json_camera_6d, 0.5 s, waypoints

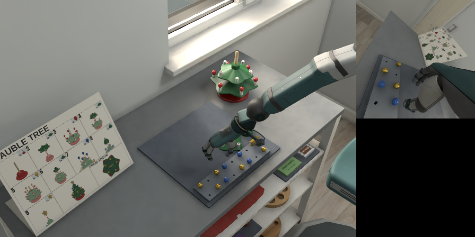R 144 128 1474, -1 64 77, -99 11 -10, 46, tips 15 16 124, 24 77 125, 7 78 126. Camera 1195, 0 -73 -68
{"arm": {"position": [0.144, 0.128, 1.474], "rotation": [0.148, 0.760, -0.633, -0.989, 0.106, -0.104], "gripper": 0.046, "thumb": [0.015, 0.016, 0.124], "index": [0.024, 0.077, 0.125], "middle": [0.007, 0.078, 0.126]}}

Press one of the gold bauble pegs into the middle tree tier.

{"arm": {"position": [0.138, 0.162, 1.465], "rotation": [0.199, 0.755, -0.625, -0.980, 0.141, -0.142], "gripper": 0.046, "thumb": [0.015, 0.016, 0.124], "index": [0.024, 0.077, 0.125], "middle": [0.007, 0.078, 0.126]}}
